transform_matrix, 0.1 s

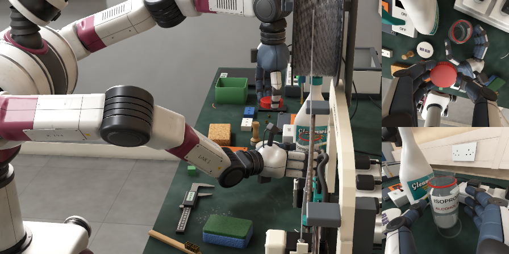R 857 94 826, 76 64 -14, 65 -76 0, 77, tips 0 -48 145, 23 47 147, 0 47 147, -23 47 147. L 776 123 957, 0 0 -100, 25 -97 0, 47, tips 0 29 144, 23 -26 145, 0 -35 147, -23 -26 146. Camera 834 -1241 1496, -17 90 -41, 98 17 -4
right matrix: 0.102 0.646 0.757 0.857 0.092 -0.764 0.639 0.094 0.991 0.005 -0.137 0.826; gripper: 0.077; thumb: 0.000 -0.048 0.145; index: 0.023 0.047 0.147; middle: 0.000 0.047 0.147; ring: -0.023 0.047 0.147
left matrix: 0.967 0.253 0.001 0.776 0.253 -0.967 -0.004 0.123 0.000 0.004 -1.000 0.957; gripper: 0.047; thumb: 0.000 0.029 0.144; index: 0.023 -0.026 0.145; middle: 0.000 -0.035 0.147; ring: -0.023 -0.026 0.146

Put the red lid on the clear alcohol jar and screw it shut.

right matrix: 0.102 0.644 0.758 0.865 0.092 -0.765 0.638 0.099 0.990 0.005 -0.138 0.825; gripper: 0.064; thumb: 0.000 -0.041 0.145; index: 0.023 0.038 0.147; middle: 0.000 0.038 0.147; ring: -0.023 0.038 0.147
left matrix: 0.967 0.253 0.000 0.776 0.253 -0.967 -0.004 0.122 -0.001 0.004 -1.000 0.956; gripper: 0.032; thumb: 0.000 0.003 0.134; index: 0.023 -0.016 0.143; middle: 0.000 -0.011 0.142; ring: -0.023 -0.014 0.143
